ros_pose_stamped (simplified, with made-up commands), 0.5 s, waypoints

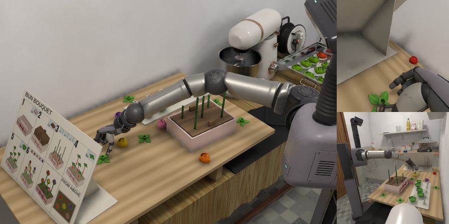R 718 -192 166, 18 33 -93, 88 -47 0, 22, tips 13 15 105, 13 63 105, 5 37 62, -8 34 56. Base. Camera 408 902 1167, 6 -80 -59, -100 -8 2
pose: {position: {x: 0.7177, y: -0.1916, z: 0.1664}, orientation: {x: -0.843, y: -0.503, z: -0.163, w: 0.099}}
gripper: {position: 0.0221}
thumb: {thumb_x: 0.0128, thumb_y: 0.0149, thumb_z: 0.1045}
index: {index_x: 0.0129, index_y: 0.0627, index_z: 0.1051}
middle: {middle_x: 0.0052, middle_y: 0.0366, middle_z: 0.0623}
ring: {ring_x: -0.0081, ring_y: 0.0341, ring_z: 0.0558}
base: {forward: 0.0000, left: 0.0000, turn_left: 0.000}

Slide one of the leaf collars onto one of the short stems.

pose: {position: {x: 0.7182, y: -0.1932, z: 0.1499}, orientation: {x: -0.841, y: -0.507, z: -0.163, w: 0.100}}
gripper: {position: 0.0143}
thumb: {thumb_x: 0.0128, thumb_y: 0.0199, thumb_z: 0.1045}
index: {index_x: 0.0129, index_y: 0.0587, index_z: 0.1050}
middle: {middle_x: 0.0052, middle_y: 0.0373, middle_z: 0.0624}
ring: {ring_x: -0.0081, ring_y: 0.0341, ring_z: 0.0561}
